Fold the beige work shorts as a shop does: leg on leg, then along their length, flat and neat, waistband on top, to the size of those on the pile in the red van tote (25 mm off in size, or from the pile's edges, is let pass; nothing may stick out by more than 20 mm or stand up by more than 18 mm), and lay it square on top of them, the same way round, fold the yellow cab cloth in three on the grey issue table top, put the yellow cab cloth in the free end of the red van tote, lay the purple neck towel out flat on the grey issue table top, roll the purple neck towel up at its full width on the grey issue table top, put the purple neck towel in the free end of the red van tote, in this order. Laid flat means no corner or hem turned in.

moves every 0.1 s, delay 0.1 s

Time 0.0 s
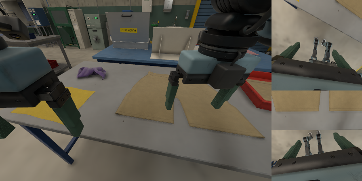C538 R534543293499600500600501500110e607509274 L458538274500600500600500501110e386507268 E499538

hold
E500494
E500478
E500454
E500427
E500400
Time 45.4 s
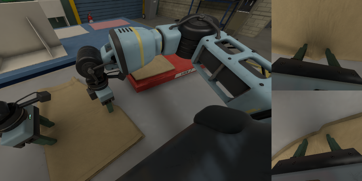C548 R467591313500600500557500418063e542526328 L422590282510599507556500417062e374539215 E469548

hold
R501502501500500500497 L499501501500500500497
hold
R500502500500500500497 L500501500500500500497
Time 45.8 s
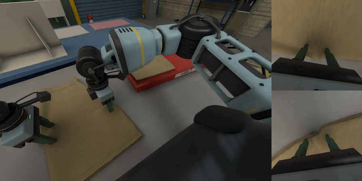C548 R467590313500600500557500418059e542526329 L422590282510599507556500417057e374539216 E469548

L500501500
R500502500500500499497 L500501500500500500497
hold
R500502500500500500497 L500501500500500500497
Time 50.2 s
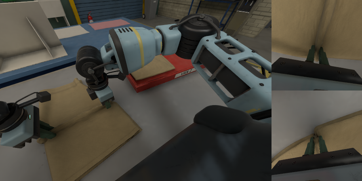C548 R467590313500600500556500417016e542526329 L422590282510599507556500417015e374539215 E469548

R501503500500500500497
hold
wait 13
R500503500500500499492 L500502500500500500493
R500503500500500499492 L500502500500500500493
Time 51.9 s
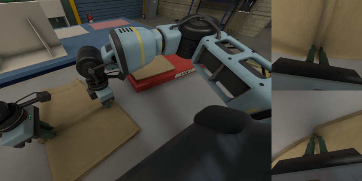C548 R467590313499600500556501417016e542526329 L422590282510599507556500417015e374539215 E469548

R501503500499500499494 L499501500500500500493
R501503500499500500494
R501503500500500500494 L499501501
R501502500500500499494
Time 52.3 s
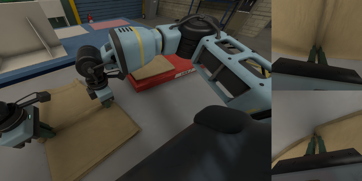C548 R467590313499600500556500417011e542526329 L422590282510599507556500417009e374539215 E469548

L500500500
R501501501 L500498500
R501497501 L499495501
R501492500 L499491501
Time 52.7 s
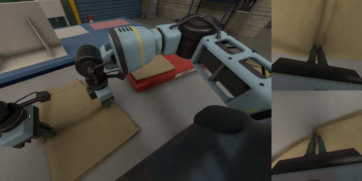C548 R467590313500600500556500417011e542526328 L423590282510599507556500417008e374539215 E469548

R501487500 L500485500
R500481500 L500480500
R500476501 L500477500
R500475501 L500475500e501486501
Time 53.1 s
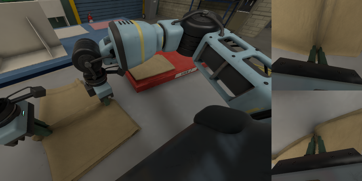C548 R467584313500600500556500417010e543523328 L422584282510599507556501417008e374536215 E469548

R500474501e501484497 L500474500e501483501
R500474500 L500474500e501486500
R500473500 L499474500
R500474501 L499474501
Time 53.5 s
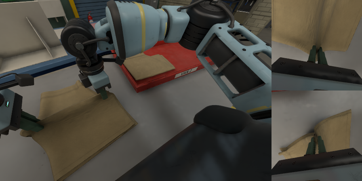C548 R467573313500600500556500417010e543517327 L422573282510599507556501417008e375530216 E469548

R499472502 L499472502
R499473501 L499472501
R499472501 L499472501
R499473502 L499473501
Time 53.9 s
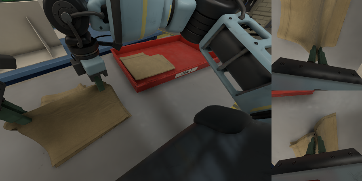C548 R467561313500600499557500417010e543512325 L422561282510599507556501417008e376525217 E469548

R499473502e499485494 L499473502
R499475502 L499474502
R499476502501500500500 L499476501
R499478502 L499478501499499500500e504488502
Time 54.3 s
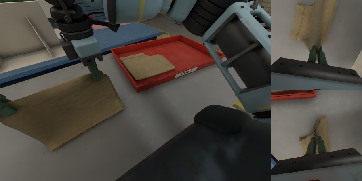C548 R467550314500600499557500418010e542507323 L422550283510599507556500417008e377520218 E469548

R499480501 L499481501e505487503
R499484501 L499485501
R500491501 L499491501
hold
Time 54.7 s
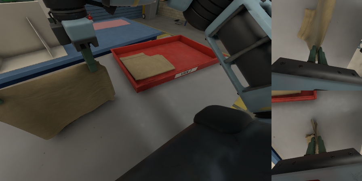C548 R466542314500600500557500418010e541503321 L421542284510599506557500418008e379516220 E469548

hold
hold
hold
hold
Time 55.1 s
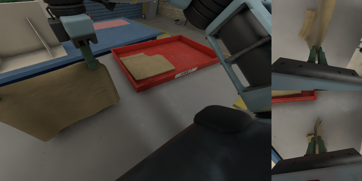C548 R466541314500600500557500418010e541503321 L421541284510599506557500417008e379516220 E469548

R500500500
hold
hold
hold
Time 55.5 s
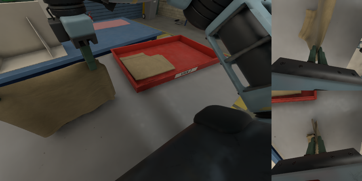C548 R466541314500600500557500418010e541503321 L421541284510599506557500418008e379516220 E469548

hold
R500498500 L500498500
R500492499e498502502 L501492499e500506506
R500484499e496500503 L501483499501500501500e501507511
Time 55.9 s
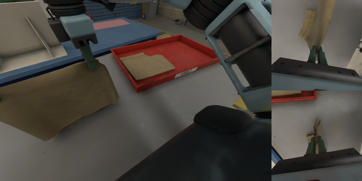C548 R466541314500600500557500418010e541503321 L421541284510599506557500418008e379516220 E469548

R500477500e496494502 L501477500e503501511
R500472500e496489499 L501473500e505494510
R500472500501500500500e496487498 L500472500e506492510
R500476500e498486498 L500476500e505489506
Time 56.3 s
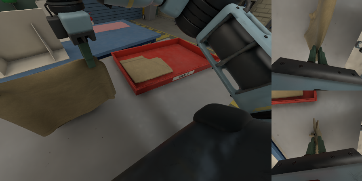C548 R465540316500600500557500418010e538509323 L420540285509599507557501418008e380524226 E469548

R500478500e498486498 L500478500e503484502
R500480500e499486499 L500480500e502482499
R500479500e498485498 L500479500e502479498
R500479500e498485498 L500479500e502479498
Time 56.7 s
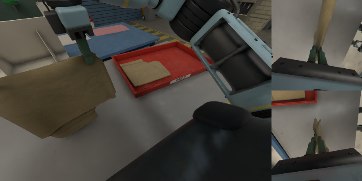C548 R464539318500600501557501418010e536512324 L419539287509599507557501418008e380527230 E469548

R500483500e499487499 L500482500e502481497
R500490501e499492500 L500490501e501486497
R500498501e499500501 L499498501
R500501500499500500500 L499502500499500499500
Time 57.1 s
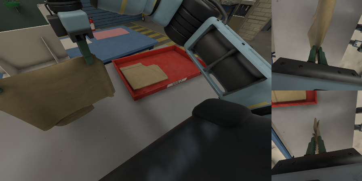C548 R463541321500600501557501418010e534516326 L418541290509599507557501418008e380528231 E469548

hold
hold
hold
R500499500
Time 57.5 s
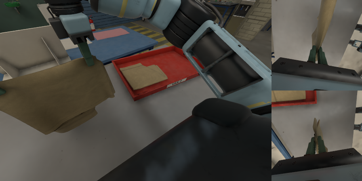C548 R463542321500600500557500418010e533517327 L417542290510599506557500418008e380529231 E469548

hold
hold
hold
hold
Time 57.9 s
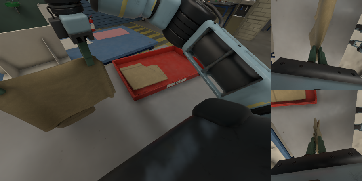C548 R462542321500600500557500418010e533517326 L417542290510599507557500418008e380529231 E469548

hold
L500499500
hold
hold
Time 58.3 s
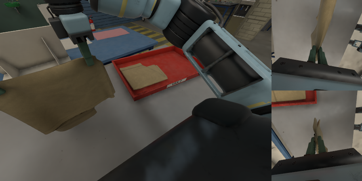C548 R462542321500600500557500418010e533517326 L417542290510599507557500418008e380529231 E469548

hold
hold
hold
hold
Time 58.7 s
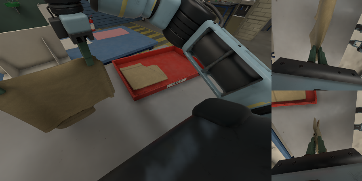C548 R462542321500600500557500418010e533517326 L417542290510599507557500418008e380529231 E469548

hold
hold
hold
hold
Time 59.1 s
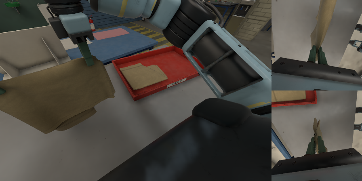C548 R462542321500600500557500418010e533517326 L418542290510599507557500418008e380529231 E469548

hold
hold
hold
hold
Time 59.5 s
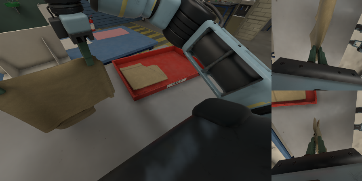C548 R463542321500600500557500418010e533517326 L418542290510599507557500418008e380529231 E469548

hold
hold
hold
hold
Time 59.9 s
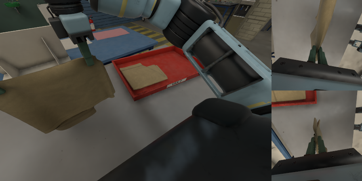C548 R463542321500600500557500418010e533517326 L418542290510599507557500418008e380529231 E469548

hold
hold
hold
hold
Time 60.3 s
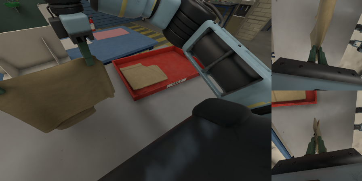C548 R463542321500600500557500418010e533517326 L417542290510599507557500418008e380529231 E469548

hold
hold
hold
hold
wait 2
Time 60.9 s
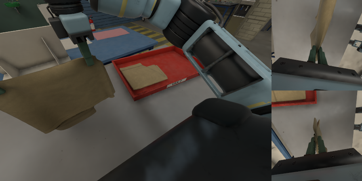C548 R462542321500600500557500418010e533517326 L417542290510599507557500418008e380529231 E469548

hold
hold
B500498500
B501494499
B502490498
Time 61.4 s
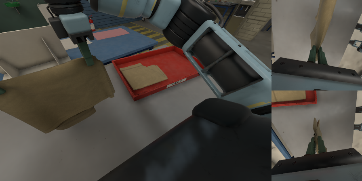C548 R463542321500600500557500418010e533517327 L418542290510599507557500418008e380529231 E469548

B503487497
B504484497
B505480497
B505477496
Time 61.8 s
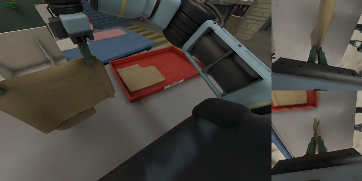C548 R463542321500600500557500418010e533517326 L418542290510599507557500418008e379529230 E469548

B506475495
B506472495
B507469495
B507467494
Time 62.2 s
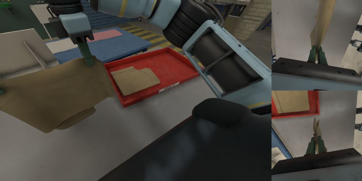C548 R463542321500600500557500418010e532517326 L418542290510599507557500418008e379529230 E469548

B508466493
B508464493
B509463494
B509462493
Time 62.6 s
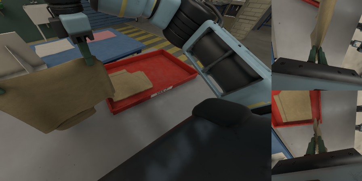C548 R463542321500600500557500418010e532517325 L418542290510599507557500418008e378529229 E469548

B509461493
B509460493
B509460493
B508460493
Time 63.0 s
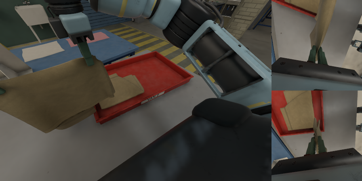C548 R463542321500600500557500418010e531517325 L418542290510599507557500418008e378529229 E469548

B508461493
B508462493
B509464493
B508465493
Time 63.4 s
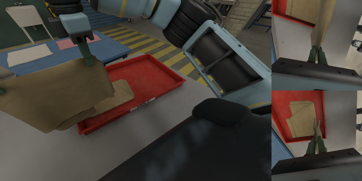C548 R462542321500600500557500418010e531517325 L417542290510599507557500418008e378529229 E469548

B508467494
B507469495
B506471495
B506473495
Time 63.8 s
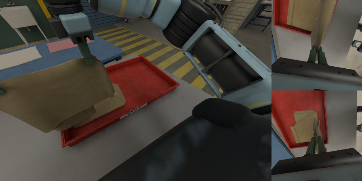C548 R462542321500600500557500418010e532517325 L417542290510599507557500418008e378529230 E469548

B506476495
B505479496
B504482497
B503486498
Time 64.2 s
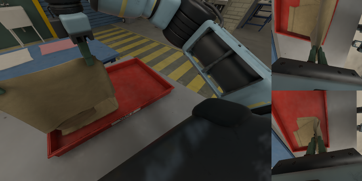C548 R462542321500600500557500418010e532517326 L417542290510599506557500418008e379528230 E469548

L500499499 B502489498
B502493498
B501496499
hold
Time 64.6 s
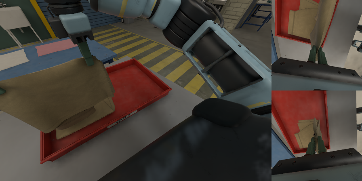C548 R462542321500600500557500418010e533517326 L418542290510599507557500418008e379529231 E469548

hold
hold
hold
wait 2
E505500
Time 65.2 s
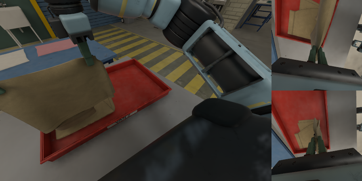C548 R463542321500600500557500418010e533517326 L418542290510599507557500418008e380528231 E469548

E524500
E555500
E583500
E596500
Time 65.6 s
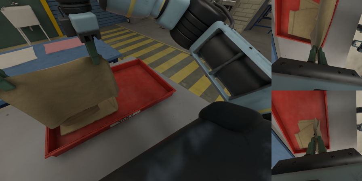C548 R470542323500600500549500413010e541517323 L423542297510599506550500413008e380528241 E474548

E585500
E556500
hold
hold
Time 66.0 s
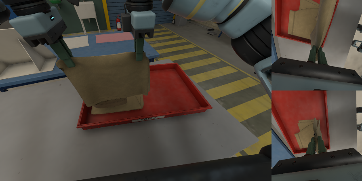C548 R505542327500600500515500401010e571517302 L451542319512599502516500401008e391528282 E495548

hold
hold
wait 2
R499500504501500500500 L499500504501500500500
R499500508503500500500e500494498 L499500509503500500500e499494498
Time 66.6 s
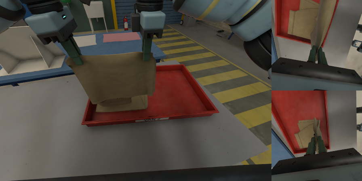C548 R508542327500600500512500401010e573517299 L454542321512599501512500401008e393528286 E497548

R499500511504501500500e501491497 L498500512504501501500e498491497
R498499513505501501500e500491497 L497499514504501501500e498491498
R498500516505501501500e499490497 L497499516505501500500e499491497
R498501518506501501500e499489496 L497501518506501500500e497490497
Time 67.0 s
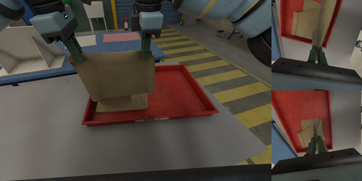C548 R507542332500600505511505401010e573514299 L453542326511599506511505401008e393526286 E497548

R497500519507501501500e498492497 L497500520506501501500e499487497
R497500520507501501500 L497501521506501501500e500489497
R498500521507501501500 L498500523507501501500e502492499
R498501523507501500500 L497501524508501501500
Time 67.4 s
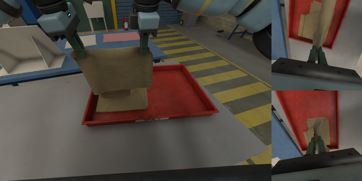C548 R506542340499599514509514401010e572511298 L452542334511598514509513401008e392521284 E497548

R497502524508500500500 L497501525508501501500
R497501524508501501500 L496501526508501501500
R497501525508501501500 L497501526508501501500
R497501525508501501500 L497502526507501501500
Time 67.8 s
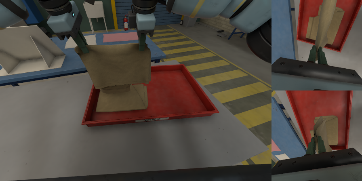C548 R506543350498597524508524403010e570512298 L451543345510596524508524403008e394521285 E497548

R497502526507500501500 L497502527507501500500
R497502526506500501500 L497502527507500500500
R497502526506500501500 L497502527507500501500
R497502525507500500500 L498503526506500501500
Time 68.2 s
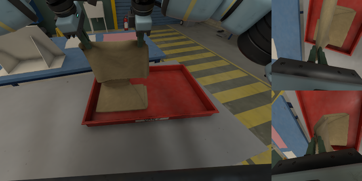C548 R504544361497594534507534406010e566513299 L450544356510594534507533406008e396523287 E497548

R498503525506500500500 L499503526506500500500
R498503524506500501500 L498503525506500500500
R498503524506500501500 L498503524506500501500
R498503523505500500500 L498503523506500501500
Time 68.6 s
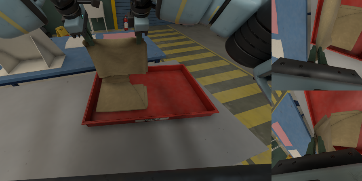C548 R504545372497591541507542409010e561515299 L449545367509591541507541409008e400524289 E497548

R498503521505500500500 L498503522505500500500
R498503520505500500500 L498503520505500500500
R499503518505500501500 L499502518505500500500
R499502516504500501500 L500502516504500500500
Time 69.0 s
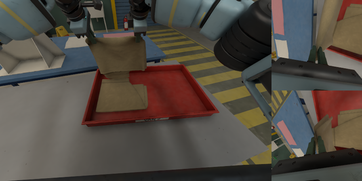C548 R503547381497588548507548412010e556517300 L448547377509587548506547412008e404526291 E497548

R499501514503500500500 L499502514503500501500
R499501511503500500500 L499502512503500501500
R499501506
L500500502
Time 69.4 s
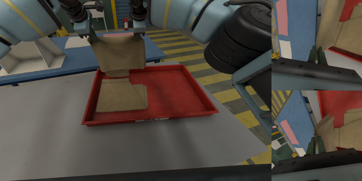C548 R503548387496585552506552415010e552519300 L448548383508585552506552414008e407527293 E497548

hold
hold
hold
hold
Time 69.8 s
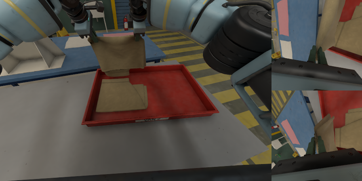C548 R503548388496585552506552415010e551519300 L448548384508585552506552415008e407527293 E497548

hold
hold
hold
hold
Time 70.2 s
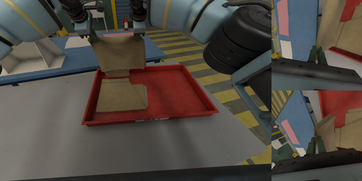C548 R503548388496585552506552415010e551519300 L448549384508585552506552415008e407527293 E497548

hold
hold
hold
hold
